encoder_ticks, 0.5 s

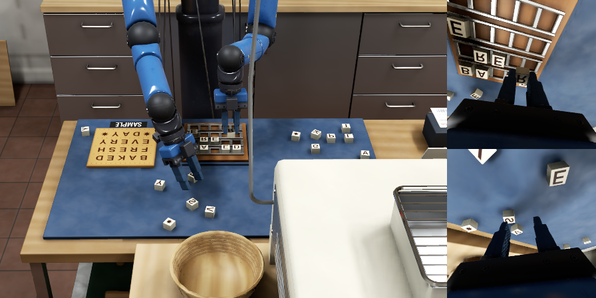R joints -12 36 53 18 -68 -42, 686 -18 76, 28 35 -89, -77 63 1, 44. L joints -20 0 109 -4 -100 23, 450 95 86, 18 1 -98, -6 100 0, 23. Torso joints 793. Base. Camera 2104 35 1203, -81 2 -58, 2 100 1
1907,2452,2646,2249,1275,1571,44,1815,2053,3290,1999,910,2308,23,793,0,0,2048

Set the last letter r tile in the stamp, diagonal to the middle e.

1914,2502,2525,2269,1414,1607,44,1764,1991,3349,2004,908,2318,0,793,0,0,2048
